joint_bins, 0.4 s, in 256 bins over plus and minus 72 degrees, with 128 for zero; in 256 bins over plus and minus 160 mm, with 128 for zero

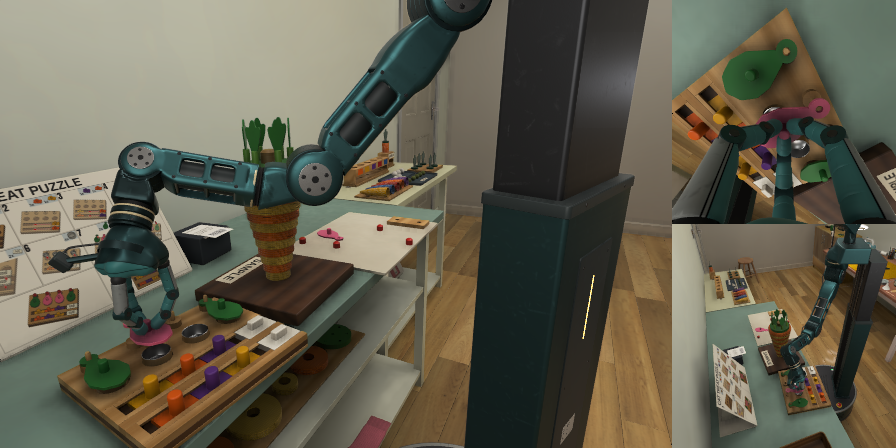R joints -57 34 69 38 -91 110, 298 458 848, 0 0 -100, 66 -75 0, 9, tips 0 -12 152, 11 6 152, -12 7 152. Torso joints 682. Base. Camera -342 603 1185, 72 -62 -30, -66 -75 -3

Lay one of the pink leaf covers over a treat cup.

128 128 123 128 132 125 0 128 128 128 128 128 128 128 128 128 128 128 128 128
